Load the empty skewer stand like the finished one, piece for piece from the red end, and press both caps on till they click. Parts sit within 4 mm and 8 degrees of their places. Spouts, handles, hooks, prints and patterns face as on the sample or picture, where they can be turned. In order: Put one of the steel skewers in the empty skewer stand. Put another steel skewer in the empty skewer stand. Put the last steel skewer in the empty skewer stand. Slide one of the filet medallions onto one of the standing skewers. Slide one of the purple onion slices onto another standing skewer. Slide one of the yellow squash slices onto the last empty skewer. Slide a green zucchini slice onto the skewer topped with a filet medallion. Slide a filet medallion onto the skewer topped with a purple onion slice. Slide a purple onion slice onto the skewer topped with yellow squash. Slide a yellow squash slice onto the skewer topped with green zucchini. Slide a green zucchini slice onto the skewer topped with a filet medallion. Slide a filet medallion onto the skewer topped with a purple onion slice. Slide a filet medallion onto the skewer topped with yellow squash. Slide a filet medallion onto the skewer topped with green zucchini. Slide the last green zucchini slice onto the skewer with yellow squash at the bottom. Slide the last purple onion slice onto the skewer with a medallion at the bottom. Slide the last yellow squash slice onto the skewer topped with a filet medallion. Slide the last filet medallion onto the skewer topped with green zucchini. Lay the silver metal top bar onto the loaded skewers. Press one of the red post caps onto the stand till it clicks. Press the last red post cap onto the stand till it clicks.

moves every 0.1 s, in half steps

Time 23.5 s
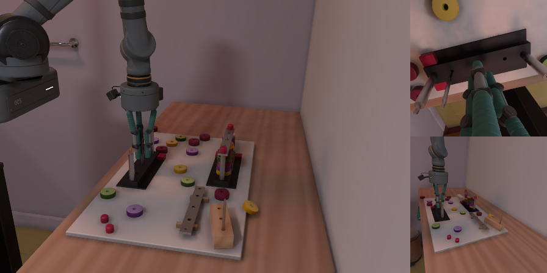C522 R458607482500600500534500406015e445476474

R500482500
R500460500
R500430500
R502410496
R515414477
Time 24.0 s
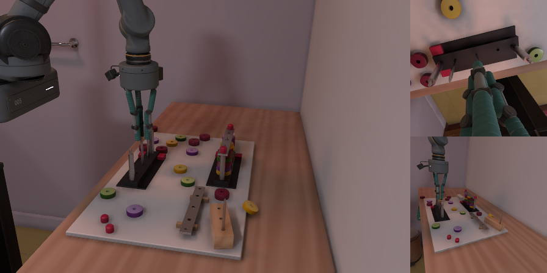C522 R458590482501600500534500406015e436466467

R531432452500500500503
R550464427500500502503
R563490412
R569502404
R567504404
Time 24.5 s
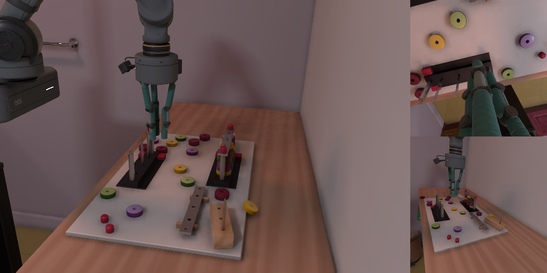C522 R473584460499600501534501406018e436464452

R565502406498500498500
R565500406
R565502406498500498503
R567502406498500498504
R567502408
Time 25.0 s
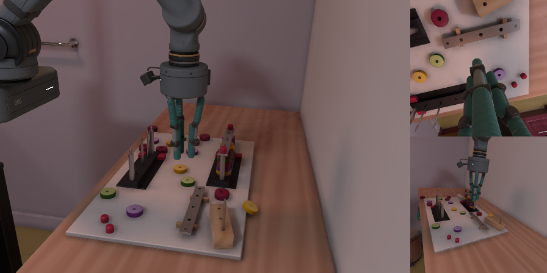C522 R489584438499600501535501406022e445471439

R567502406
R565502408
R565502408
R561504414
R556506423498500498503
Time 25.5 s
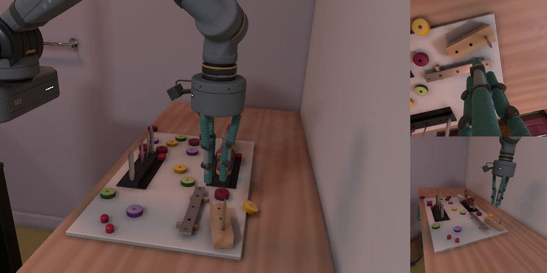C522 R507585411499600501534501406022e455484426

R541508446
R524510469
R511506489
R504502498
hold
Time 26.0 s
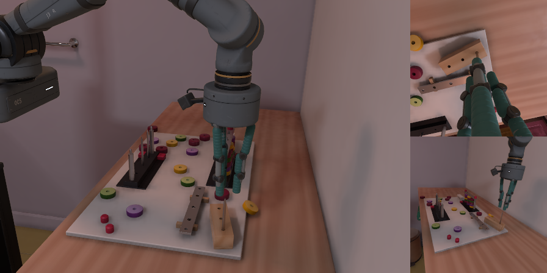C522 R511586405500600500534500406025e460491422

hold
hold
hold
R500516500
R500536498500500500496
R498556498
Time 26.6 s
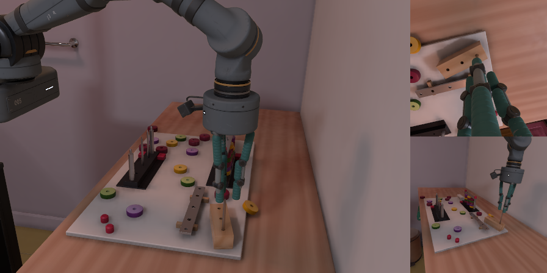C522 R512590404500600500534500406024e460493421

R498566498500500500493
R500566500
R502556500
R502538500
R500520500
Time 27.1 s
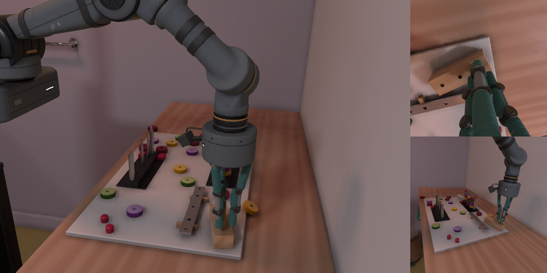C522 R511606404499600500534500406017e464501420

hold
R500502498
hold
R500500500500500500482
hold
hold
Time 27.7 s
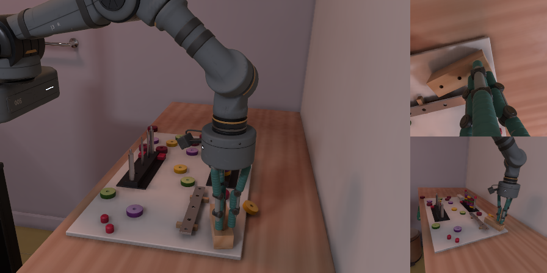C522 R511607404500600500534500406016e464501420

hold
hold
hold
hold
hold
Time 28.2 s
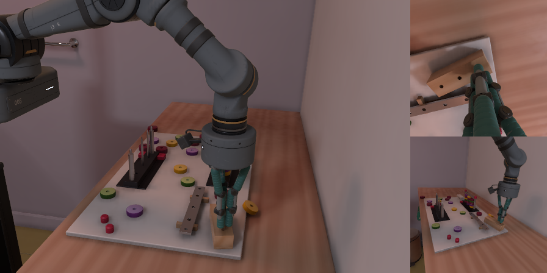C522 R511606404500600500534500406004e464501420

R500496500
R500482500
R500464500
R498444500
R494434506
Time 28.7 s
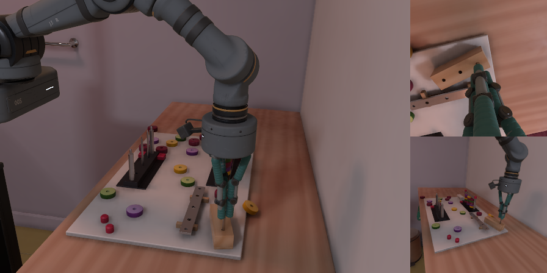C522 R511599404500600500534499406004e462497421

R477442525
R461454548
R442474567
R430488580e454446535
R427496584e454452537
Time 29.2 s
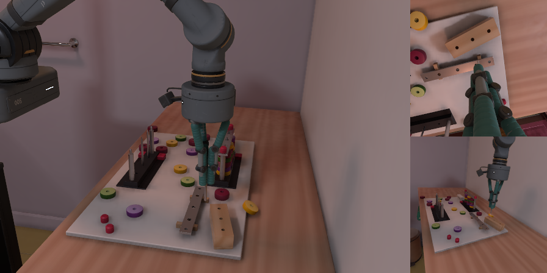C522 R500589418501600499535499406004e452480428

R425496584
R425496586
R427496586
R427494586
R427496586
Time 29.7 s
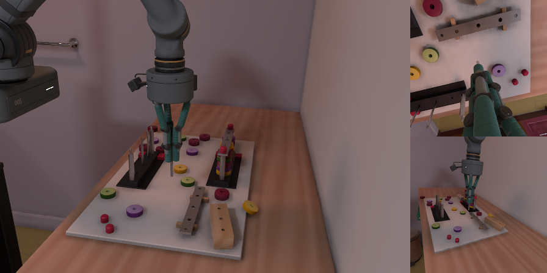C522 R480587441501600499534499406004e441469440

R425496586502500502500
R425496586
R427496586
R430502582
R445528563e496508542
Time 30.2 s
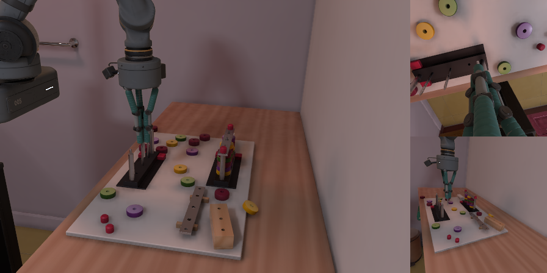C522 R460587464501600499534499406004e431463454

R466554540e520530533
R485554517e527536521
R496540504e523528511
R500526500e516518505
R502514502e512512505
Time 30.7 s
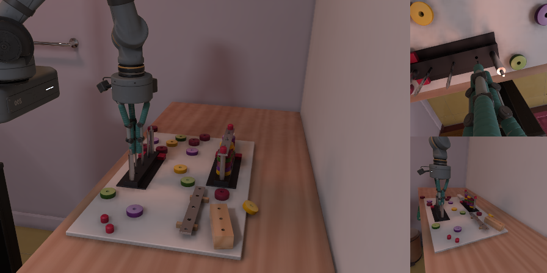C522 R455598469500600500535500406004e436469460

R502506500e506508502
hold
hold
hold
R500506502
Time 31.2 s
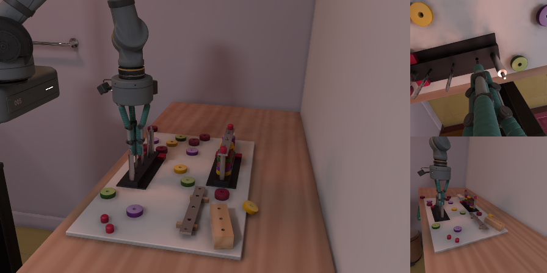C522 R456599469500600500535500406004e437470460

R500512502
R500514500
R500514500
R500512500
R500510500
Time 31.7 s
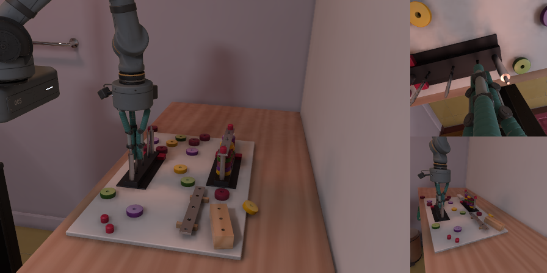C522 R456602470500600500534500406004e439472461

R500512500
R500510500
R500506500
hold
hold
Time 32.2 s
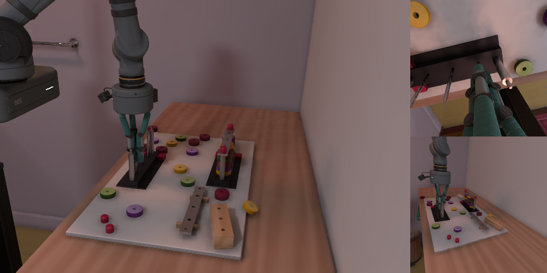C522 R456605470500600500535500406004e441474462

hold
R500508500
R500514500
R500512500
R500508500500500500510
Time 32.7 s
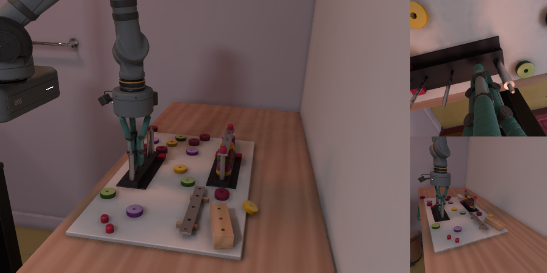C522 R456607470500600500535500406004e442476463

R500504500500500500509
hold
hold
R500496500
R500482500
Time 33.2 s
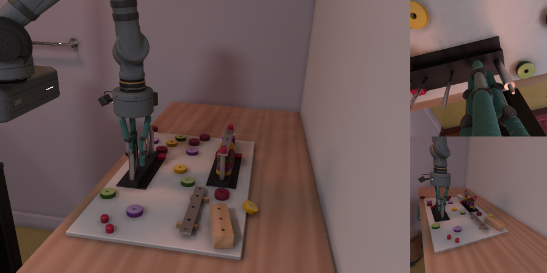C522 R456606470500600500535500406015e442476463

R500464500
R500436500
R498414500
R500404504
R507406512500500502505
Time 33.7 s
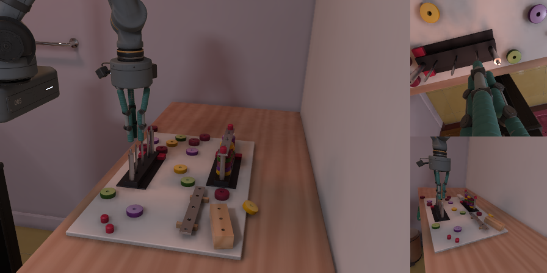C522 R456586470501600500534500406015e429463456

R524436541
R540470572500500502511
R551496589
R555512593498500500505
R553522591
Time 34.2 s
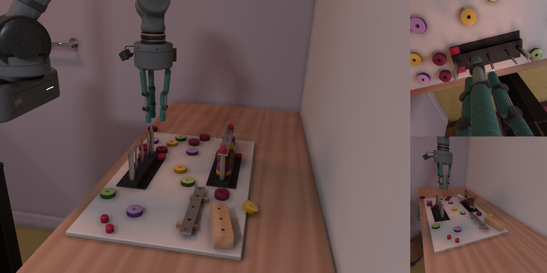C522 R468581490499600499534500406031e433464466

R551530587500500498507
R551538585502500498500
R549542585502500498507
R549544585
R549544585502500498506
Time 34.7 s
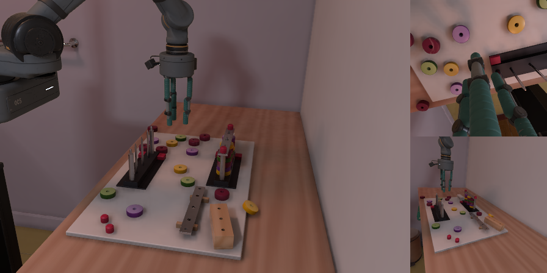C522 R481592513499600499534500406042e447476486

R549544583
R549546583502500498505
R544552574
R535554558
R522544535
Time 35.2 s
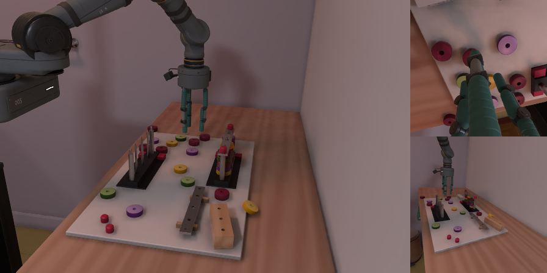C522 R492605532499600499534500406050e456493503

R511530515
R504514502
R502504500
hold
hold
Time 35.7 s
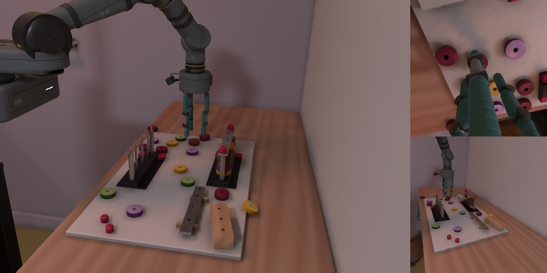C522 R493608533500600500534500406050e458497504

R502514500
R506528500
R506536500
R504536500
R500528500
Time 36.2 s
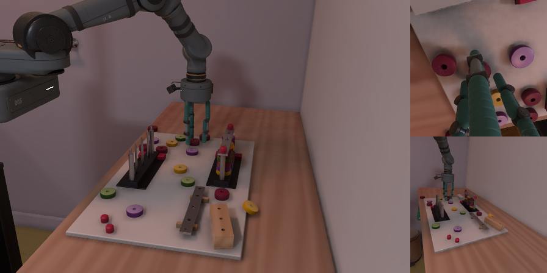C522 R494616533499600500534500406050e460502506

R500514500
hold
hold
R500500500500500500478
hold
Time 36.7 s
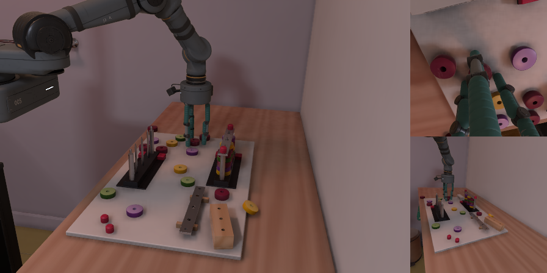C522 R494617533500600500534500406046e460503506

hold
hold
hold
hold
hold
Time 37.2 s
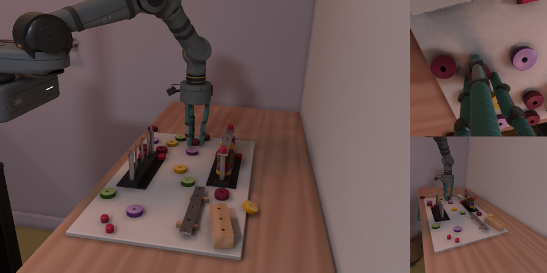C522 R494617533500600500534500406035e460503506

hold
R500498500
R498484498
R494466492
R480450471
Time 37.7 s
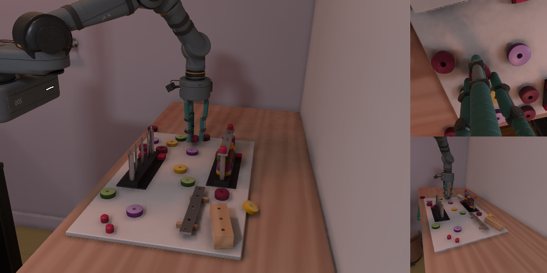C522 R493612532500600500534500406034e459500505

R465440450e471438452
R452440435
R446444427
R446448425
R446450425498500502500
